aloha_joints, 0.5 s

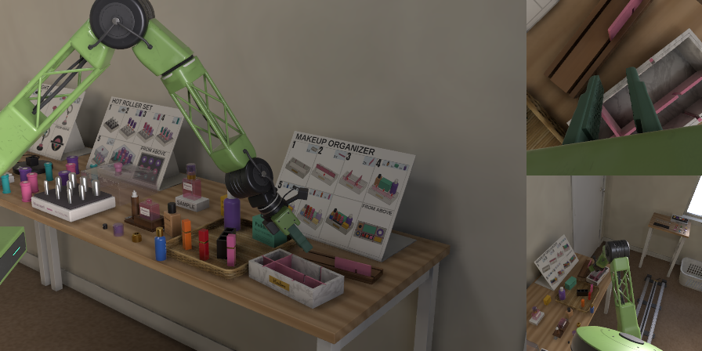R joints 3 41 108 -52 -9 -147, 970 -10 77, 60 10 -80, 28 -96 9, 29. Torso joints 552. Base. Camera 832 -1494 745, 2 95 -31, 100 -2 0
[0.045, 0.721, 1.881, -0.901, -0.160, -2.562, 0.28, 0.552, 0.000, 0.000, 0.000]

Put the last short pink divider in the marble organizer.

[-0.029, 0.771, 1.672, -0.727, 0.291, -2.385, 0.29, 0.552, 0.000, 0.000, 0.000]
